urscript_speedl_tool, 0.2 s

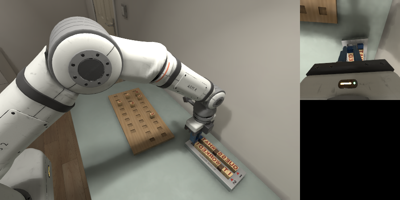R 193 510 364, 1 100 1, 82 -1 58, 19. Base. Camera 1417, 1 65 76, 100 -1 0

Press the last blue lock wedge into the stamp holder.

speedl(in_tool([0.000, -0.001, 0.050, 0.00, 0.00, 0.00]), a=5)
rq_move(234)
set_base([0.000, 0.000, 0.00])
